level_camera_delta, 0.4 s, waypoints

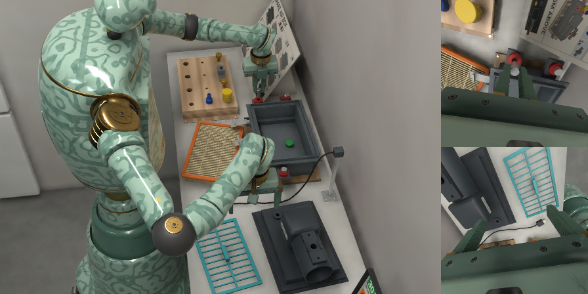R 78 1178 928, 1 100 0, -99 1 -13, 110. L 122 1252 1496, 0 100 0, 99 0 13, 16. Base. Camera 1397, -1 72 70, 100 1 0

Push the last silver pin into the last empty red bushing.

R500500500 L500506501500500500485 B500500500
